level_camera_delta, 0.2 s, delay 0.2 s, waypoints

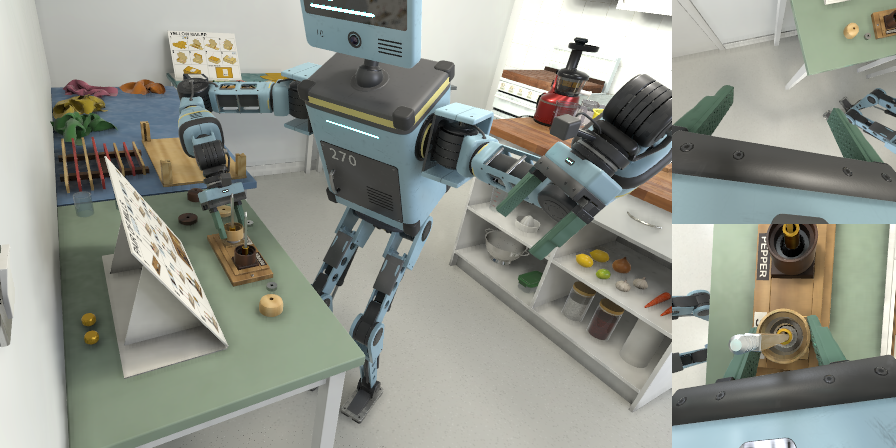R -208 624 1027, 37 85 -39, -72 0 -69, 53. L 302 289 561, -51 86 -3, -6 0 100, 110. Base. Camera 678, 5 49 87, 99 -11 0

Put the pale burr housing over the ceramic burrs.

R499504500502500502490 L501499501500500500500 B500500500
